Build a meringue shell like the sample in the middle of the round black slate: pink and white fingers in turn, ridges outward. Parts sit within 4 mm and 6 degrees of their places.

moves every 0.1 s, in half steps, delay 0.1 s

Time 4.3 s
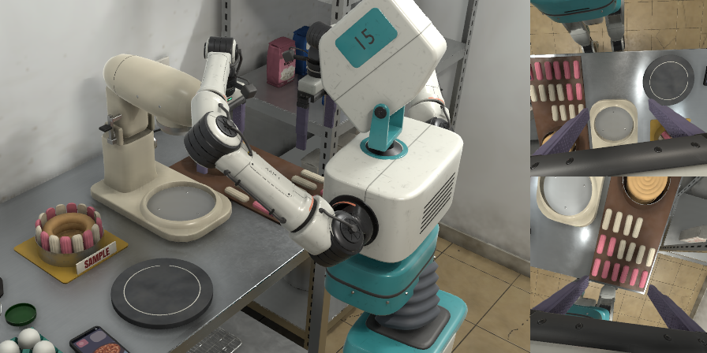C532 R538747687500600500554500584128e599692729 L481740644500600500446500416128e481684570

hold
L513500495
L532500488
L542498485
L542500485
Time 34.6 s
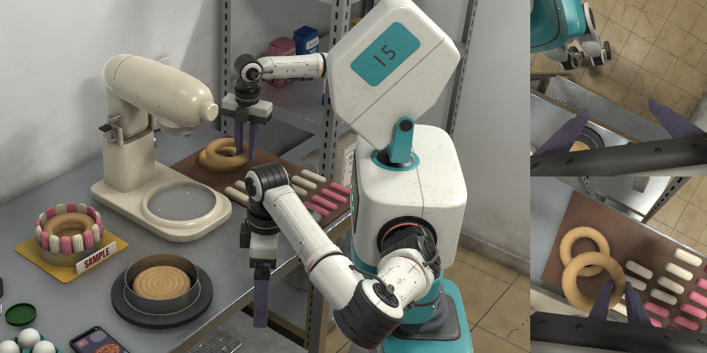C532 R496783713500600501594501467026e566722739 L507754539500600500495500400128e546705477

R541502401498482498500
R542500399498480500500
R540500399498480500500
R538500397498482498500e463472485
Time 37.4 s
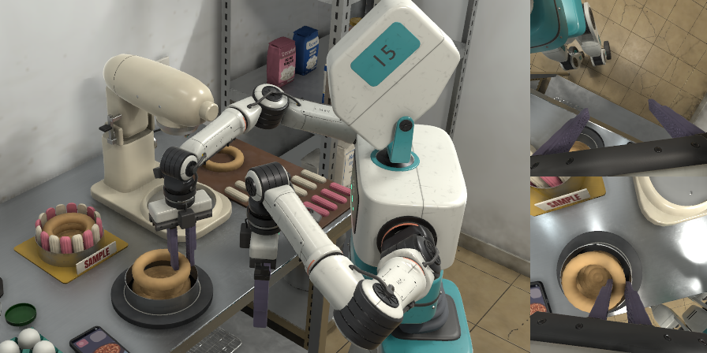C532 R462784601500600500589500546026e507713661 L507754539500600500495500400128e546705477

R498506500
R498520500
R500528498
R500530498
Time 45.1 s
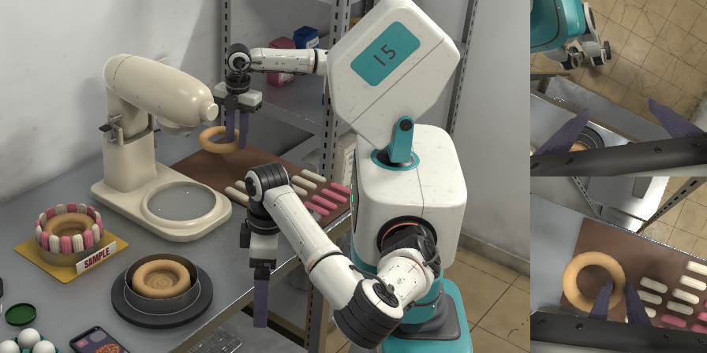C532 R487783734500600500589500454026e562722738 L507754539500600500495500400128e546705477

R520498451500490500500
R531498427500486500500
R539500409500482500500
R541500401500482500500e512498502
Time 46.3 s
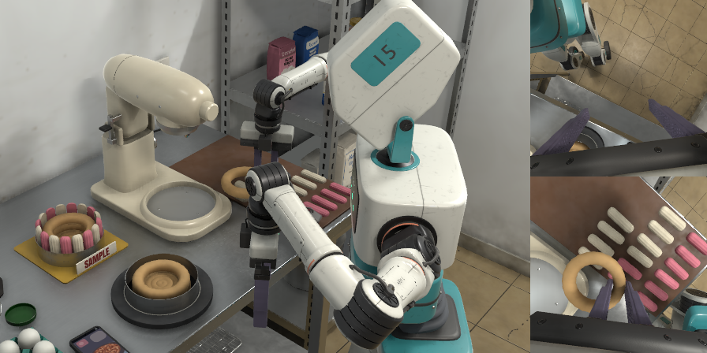C532 R508783680500600501599501488026e558716736 L507754539500600500495500400128e546705477

R496498392498480500500e418452443
R482498393496482498500e414454429
R468500395496482500500e415466419
R453500400498480500500e421478419
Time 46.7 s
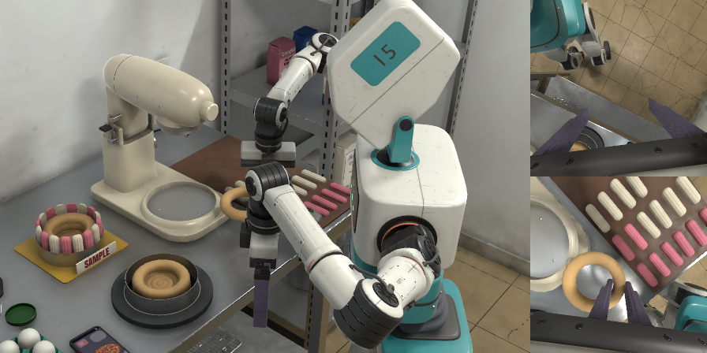C532 R508783657500600501600500503026e540706723 L507754539500600500495500400128e546705477

R443500406498480500500e427488415
R435498410498480500500e435496416
R429498415498480502500e443502418
R425500419498482502500e451508420
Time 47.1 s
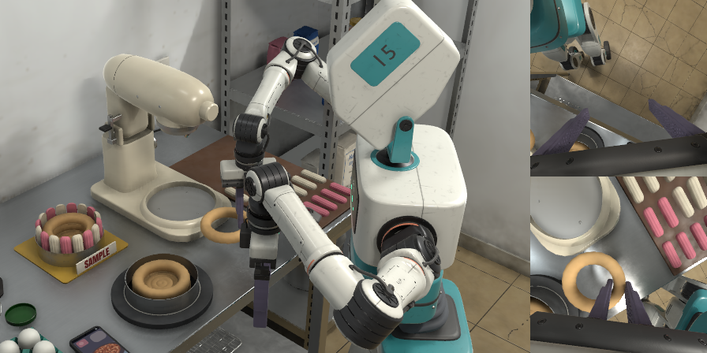C532 R494782634501600501598499520026e520703700 L507754539500600500495500400128e546705477

R423500419498482502500e455512414
R423500419498480502500e461514411
R423500421498480502500
R423500421498482502500
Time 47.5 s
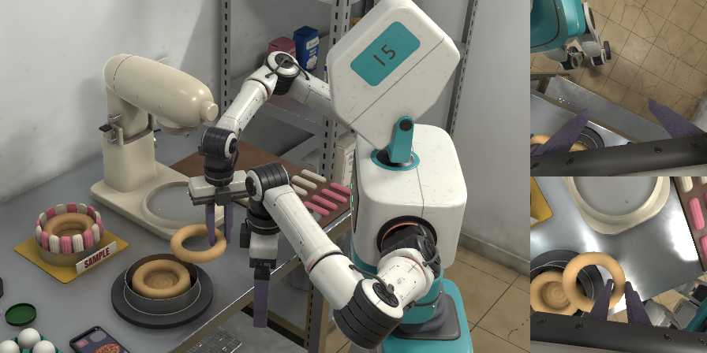C532 R480782619501600501595499532026e512705685 L507754539500600500495500400128e546705477

R427498425498482502500
R442498440498486502500
R457500458500490502500
R477500477
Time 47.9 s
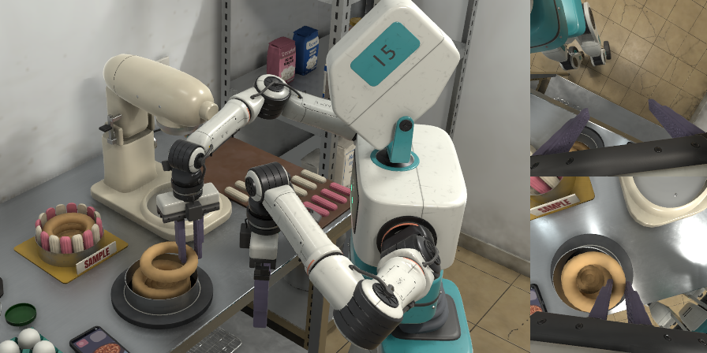C532 R464782602501600500589499545026e507711662 L507754539500600500495500400128e546705477

R492500492
hold
hold
R498500500498500502500
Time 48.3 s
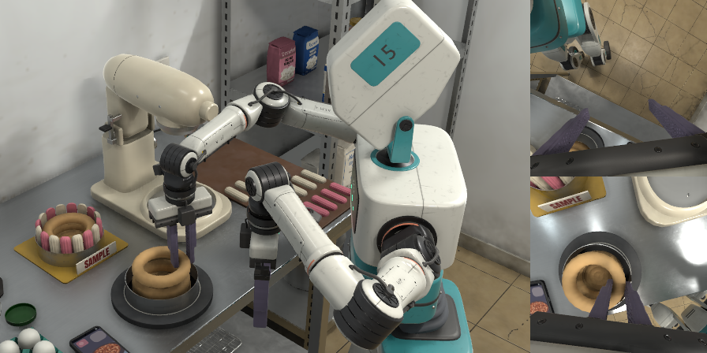C532 R462782601501600500589499546026e507712660 L507754539500600500495500400128e546705477

hold
R500506500
R502520500
R502526500
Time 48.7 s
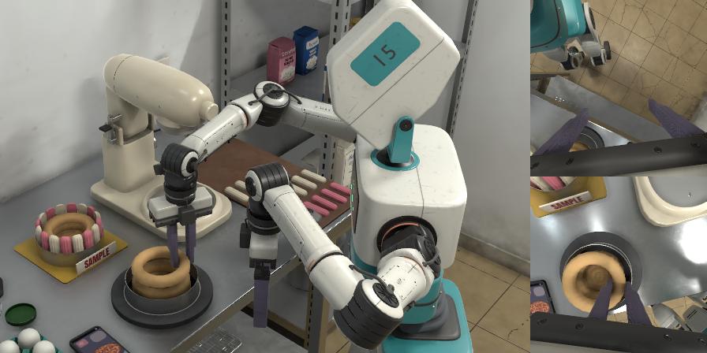C532 R462783601500600500589500546026e507712661 L507754539500600500495500400128e546705477

R500520500
R500510500
R500504500
hold
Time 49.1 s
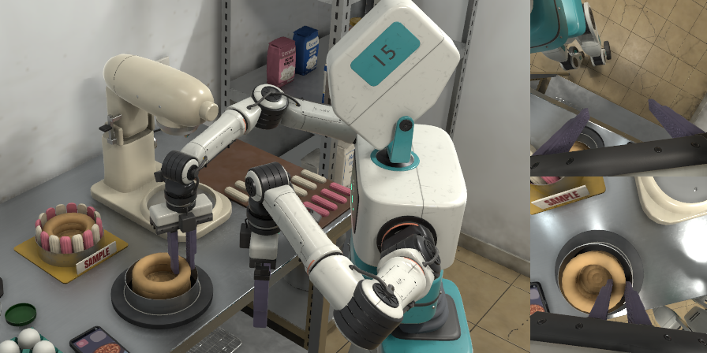C532 R462787601500600500589500546026e507714661 L507754539500600500495500400128e546705477

hold
R500502500500500500505
hold
hold
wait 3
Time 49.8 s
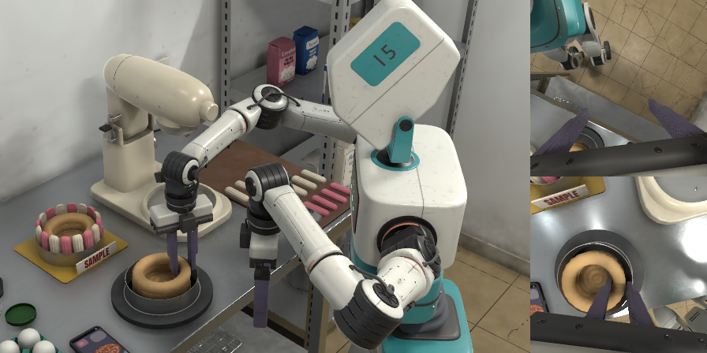C532 R462787601500600500589500546031e506714661 L507754539500600500495500400128e546705477

R500484500
R500460500
R508452508500494500500
R523464521500484500500
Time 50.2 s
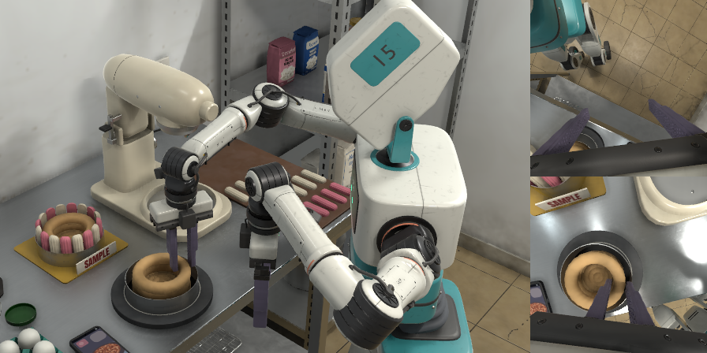C532 R462782601500600499589501546031e507711662 L507754539500600500495500400128e546705477

R543480544500470500500
R562496564502456500500
R573504575502448500500
R577506577500446498500e527492599
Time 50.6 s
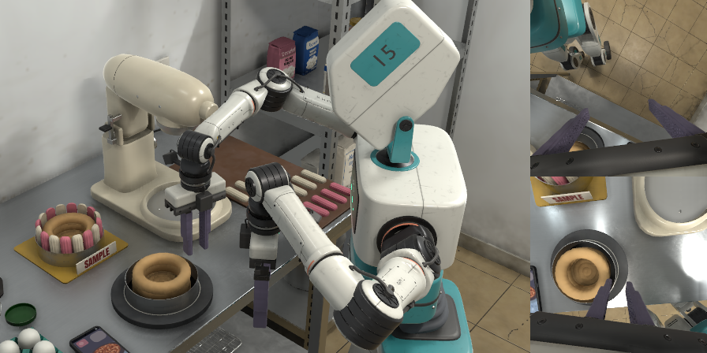C532 R471778610499600500577501564031e509707675 L507754539500600500495500400128e546705477

R579506579500446496500e533496595
R579506579502446496500e537502591
R568506568502454498500
R550504552502464498500
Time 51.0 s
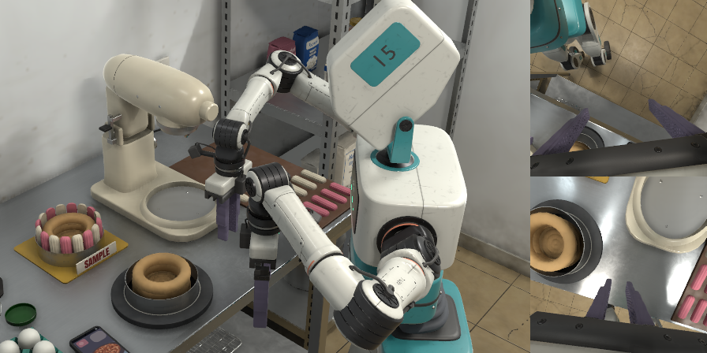C532 R490780629499600500540501592031e519707701 L507754539500600500495500400128e546705477

R531504531502478498500
R514502512500490498500
R504500502500498498500
hold
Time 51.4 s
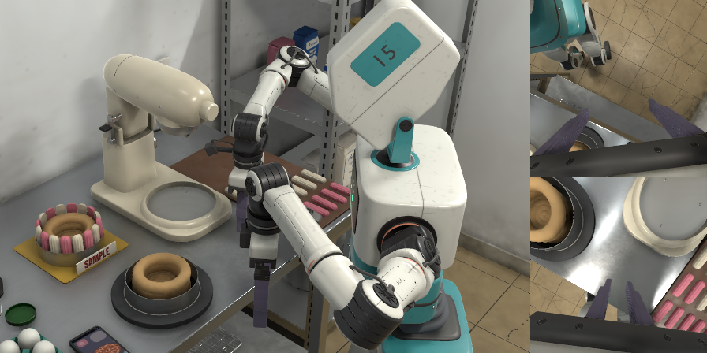C532 R496780634499600499527501596031e521708706 L507754539500600500495500400128e546705477

hold
B500500496
B500500485
B500500470
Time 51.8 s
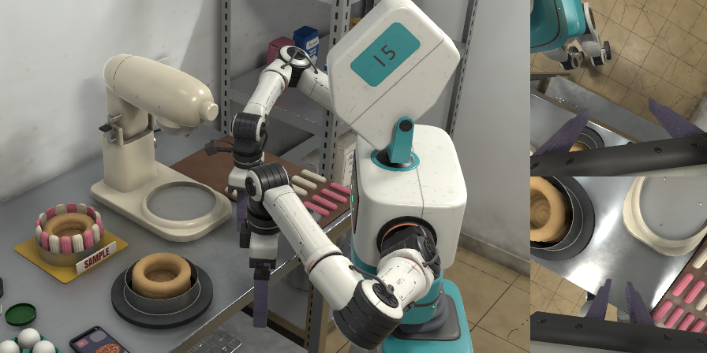C532 R496780635499600500528500596031e521708706 L507754539500600500495500400128e546705478

R500500502 B500500455
L498500502 B500500443
R500500502 B500500436
L500500502 B500500432
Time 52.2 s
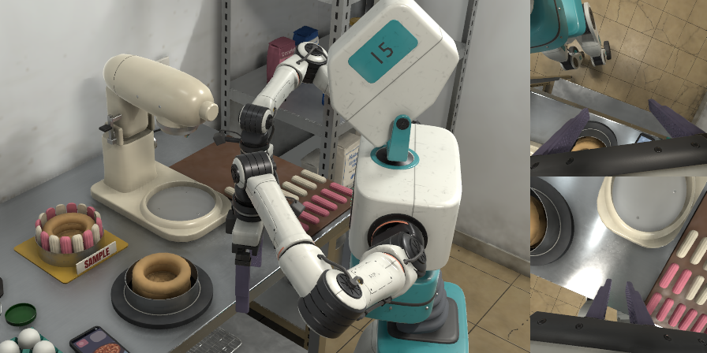C532 R501780647499600500540500592031e535708714 L499754550500600500482500402128e530705485

B500500432
B500500437
B500500445
B500500456
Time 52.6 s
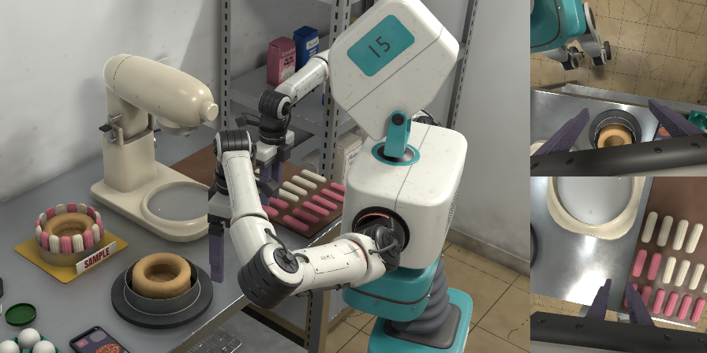C532 R513780666499600500560501580031e564708724 L489754573500600500460500408128e503705504

B500500470
L499500498 B500500486
R499500498 L500500496
hold
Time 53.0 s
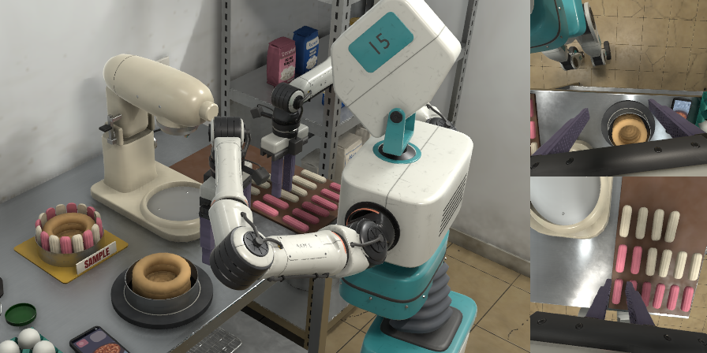C532 R518780672499600500566501576031e571708726 L487754581500600500453500412128e497705509

L500500500
hold
hold
hold
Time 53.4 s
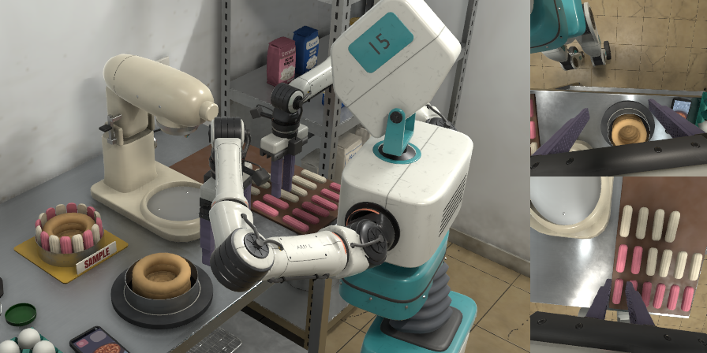C532 R518780672499600500565500576031e571708726 L487754581500600500453500412128e497705508

R489512511 L493502505500480500460
R477524523 L485502511500458500460
R466536532 L478504516500442500460
R459540537 L474504520500430500460e495484515
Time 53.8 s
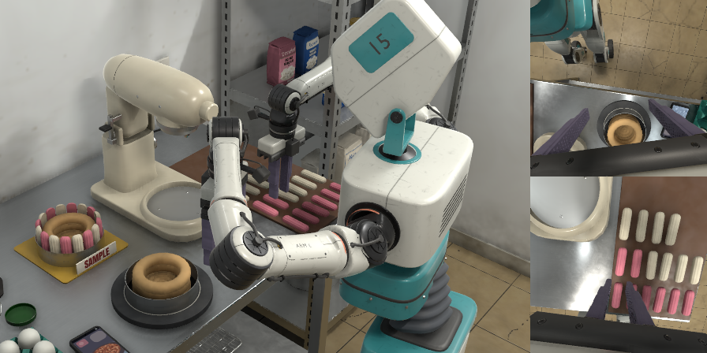C532 R516783674499600500565500576031e570710726 L486754582500600500468500405122e497705509

R466534532 L474506520500426500460e497478519
R476522521500500500500 L474504520500426500460
R489512509 L473504518501424502460
L473506518501424502460
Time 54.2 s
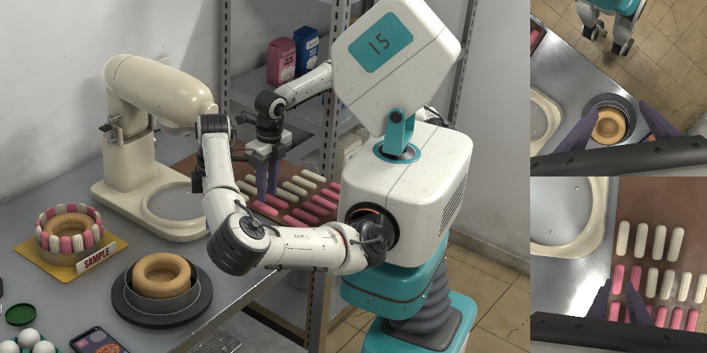C532 R508790681500600500566500576031e568715726 L479755587500600500530500405082e495700515

R500500500 L474506520500424500460e495484519
L472504521502424499470e498480520
L472504521501426502500
L473504518501426502500
